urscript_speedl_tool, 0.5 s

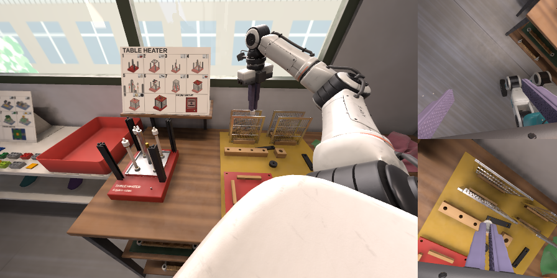R 199 262 590, 15 99 8, 92 -17 35, 7. L -450 116 -132, 0 100 0, 66 0 75, 128. Base. Head -49 37. Camera 510, 0 60 80, 100 0 0

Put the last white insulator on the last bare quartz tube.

speedl(in_tool([-0.013, -0.231, -0.047, 0.09, 0.06, -0.59]), a=5) # right
rq_move(255) # right
speedl(in_tool([0.000, 0.000, 0.000, 0.00, 0.00, 0.00]), a=5) # left
rq_move(0) # left
set_base([0.000, 0.000, 0.000])
set_head([0.00, 0.00])
